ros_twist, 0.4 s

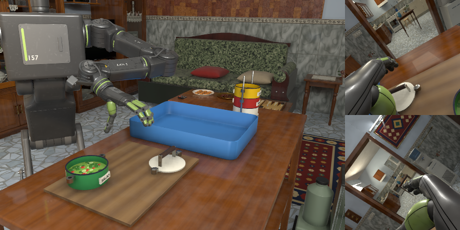R 467 -176 385, 19 97 14, 98 -20 7, 96, tips 15 -12 123, 21 106 124, 4 106 125, -13 107 122, -28 104 102. L 498 181 132, 32 11 -94, -71 -63 -31, 96, tips 15 27 113, 21 -121 114, 4 -122 116, -13 -122 112, -28 -117 92. Base. Camera 1311 -52 459, -86 41 -32, 42 91 2

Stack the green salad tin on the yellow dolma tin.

right_twist: {linear: {x: 0.000, y: -0.002, z: 0.000}, angular: {x: 0.00, y: 0.00, z: 0.00}}
right_gripper: {position: 0.096}
right_thumb: {thumb_x: 0.000, thumb_y: 0.000, thumb_z: 0.000}
right_index: {index_x: 0.000, index_y: 0.000, index_z: 0.000}
right_middle: {middle_x: 0.000, middle_y: 0.000, middle_z: 0.000}
right_ring: {ring_x: 0.000, ring_y: 0.000, ring_z: 0.000}
right_little: {little_x: 0.000, little_y: 0.000, little_z: 0.000}
left_twist: {linear: {x: 0.034, y: -0.229, z: -0.014}, angular: {x: 0.04, y: -0.16, z: 0.05}}
left_gripper: {position: 0.096}
left_thumb: {thumb_x: 0.000, thumb_y: 0.000, thumb_z: 0.000}
left_index: {index_x: 0.000, index_y: 0.000, index_z: 0.000}
left_middle: {middle_x: 0.000, middle_y: 0.000, middle_z: 0.000}
left_ring: {ring_x: 0.000, ring_y: 0.000, ring_z: 0.000}
left_little: {little_x: 0.000, little_y: 0.000, little_z: 0.000}
cmd_vel: {linear: {x: 0.000, y: 0.000}, angular: {z: 0.000}}
